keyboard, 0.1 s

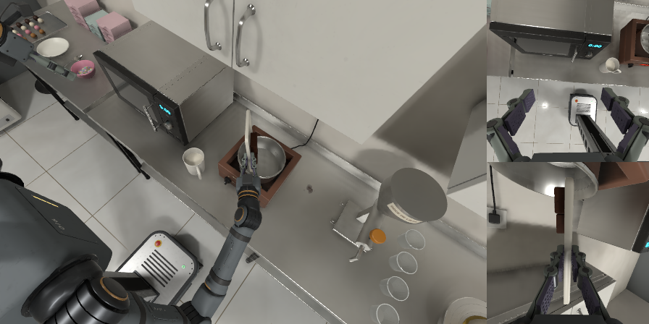R 71 703 380, 5 19 98, -98 18 1, 10. L -488 484 527, 28 90 33, 85 -8 -52, 106. Camera 1860, 6 89 46, 100 -7 0

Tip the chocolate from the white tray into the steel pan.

R> d1 f1 s1 j1 x10 L> d1
